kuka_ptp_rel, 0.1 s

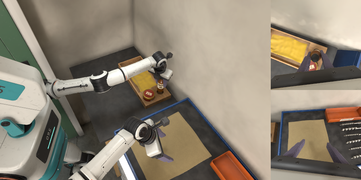R joints 125 10 -113 68 -71 67 43, 633 -25 230, 48 11 -87, 21 -98 -1, 98. L joints 108 -6 113 40 56 77 26, 652 420 121, 15 22 -96, 83 -55 0, 41. Torso joints 287. Camera 522 -339 1014, -2 62 -79, 100 2 -1

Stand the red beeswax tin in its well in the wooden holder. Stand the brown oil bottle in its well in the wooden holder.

L: PTP_REL {A1 -0.33, A2 -0.37, A3 0.14, A4 0.82, A5 0.22, A6 -0.72, A7 -0.26}
L: GRIP(30.7)
